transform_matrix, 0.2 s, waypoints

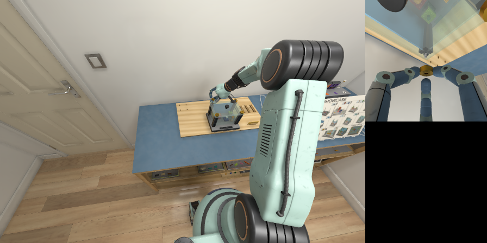R 631 -79 203, 39 31 -86, -25 94 23, 18, tips 0 -20 146, 18 10 146, -9 5 143. Base. Head -7 53. Camera 42 201 764, 60 -8 -80, -13 -99 0
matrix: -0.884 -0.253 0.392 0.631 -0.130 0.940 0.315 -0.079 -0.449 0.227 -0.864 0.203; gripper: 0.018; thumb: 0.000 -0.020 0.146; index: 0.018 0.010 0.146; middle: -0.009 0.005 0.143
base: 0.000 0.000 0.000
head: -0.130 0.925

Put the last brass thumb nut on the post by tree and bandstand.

matrix: -0.885 -0.255 0.390 0.630 -0.131 0.939 0.318 -0.081 -0.447 0.231 -0.864 0.197; gripper: 0.004; thumb: 0.000 -0.016 0.144; index: 0.014 0.003 0.144; middle: -0.010 0.006 0.144
head: -0.135 0.914
